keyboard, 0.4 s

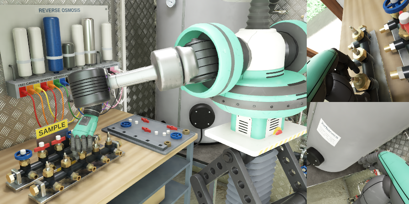R 449 111 1272, 0 100 -1, -13 1 99, 96, tips 15 -12 123, 21 106 124, 4 106 125, -13 107 122, -28 104 102. L -253 508 917, 0 100 0, 32 0 95, 28, tips 15 -17 124, 15 -76 125, 6 -43 74, -10 -40 66, -21 -39 59. Base. Camera 597, 0 32 95, 100 -1 0

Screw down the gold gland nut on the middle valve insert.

L> f1 x11 thumb 0 -5 0 index 0 6 0
